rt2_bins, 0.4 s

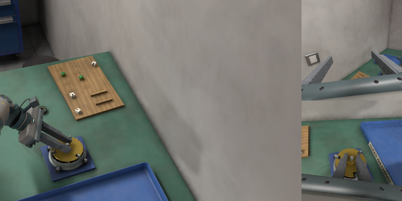R 470 -558 79, 62 -44 -65, -58 -82 0, 27. L 559 -12 463, 55 -83 -7, -83 -55 6, 128. Camera 18 -1344 1222, 51 49 -71, 77 -63 12

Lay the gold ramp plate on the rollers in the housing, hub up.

0 128 128 128 128 128 128 172 128 128 128 128 128 128 0
